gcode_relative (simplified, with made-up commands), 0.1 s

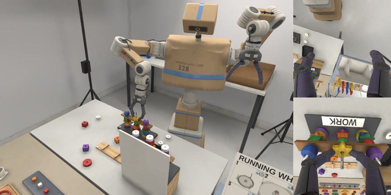R 400 -289 921, 23 -9 -97, 34 94 0, 30, tips 0 -24 146, 0 23 146. L 376 250 1237, 3 0 -100, -1 100 0, 126, tips 0 75 146, 0 -74 147. Base. Camera 1353 46 1630, -84 -24 -49, -28 96 1

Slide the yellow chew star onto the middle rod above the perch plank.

T1 G91 G1 X-0.1 Y0.1 Z0.9 A0.0 B0.0 C0.0 S34.0
T1 M100 (thumb) 0.0 -2.4 0.1
T1 M100 (index) 0.0 2.3 0.1
